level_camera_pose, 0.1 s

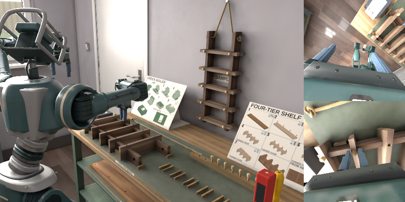R -167 548 1500, 1 100 1, 61 0 -79, 23. L -526 288 1535, 0 100 0, 88 0 -48, 110. Base. Camera 643, 0 28 96, 100 0 0
R458637625501600501561500421023 L369572634500600500588500452110 B500500500

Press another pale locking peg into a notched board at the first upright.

R458637625500600501561500421028
